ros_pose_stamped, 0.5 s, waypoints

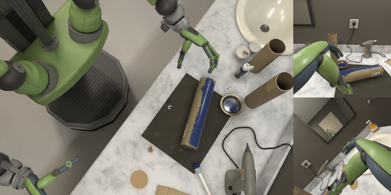R 567 -352 260, 63 75 -22, 78 -63 8, 118, tips 15 -28 141, 23 110 144, 6 110 144. L 642 201 183, 44 -45 -77, -89 -31 -32, 105, tips 15 18 144, 23 -101 144, 6 -102 144. Camera 702 -199 994, -16 23 -96, 82 58 0
right_pose: {position: {x: 0.5673, y: -0.3524, z: 0.2601}, orientation: {x: -0.693, y: -0.357, z: -0.577, w: 0.243}}
right_gripper: {position: 0.1181}
right_thumb: {thumb_x: 0.0151, thumb_y: -0.0277, thumb_z: 0.1408}
right_index: {index_x: 0.0232, index_y: 0.1102, index_z: 0.1438}
right_middle: {middle_x: 0.0062, middle_y: 0.1104, middle_z: 0.1438}
left_pose: {position: {x: 0.6420, y: 0.2009, z: 0.1825}, orientation: {x: 0.739, y: -0.584, z: 0.333, w: 0.044}}
left_gripper: {position: 0.1048}
left_thumb: {thumb_x: 0.0154, thumb_y: 0.0184, thumb_z: 0.1438}
left_index: {index_x: 0.0230, index_y: -0.1009, index_z: 0.1440}
left_middle: {middle_x: 0.0060, middle_y: -0.1019, middle_z: 0.1436}

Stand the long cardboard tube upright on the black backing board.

right_pose: {position: {x: 0.5677, y: -0.3524, z: 0.2594}, orientation: {x: -0.693, y: -0.358, z: -0.577, w: 0.243}}
left_pose: {position: {x: 0.7247, y: 0.1056, z: 0.1190}, orientation: {x: 0.785, y: -0.598, z: 0.124, w: -0.104}}
left_gripper: {position: 0.1001}
left_thumb: {thumb_x: 0.0155, thumb_y: 0.0158, thumb_z: 0.1441}
left_index: {index_x: 0.0229, index_y: -0.0969, index_z: 0.1440}
left_middle: {middle_x: 0.0060, middle_y: -0.0978, middle_z: 0.1436}
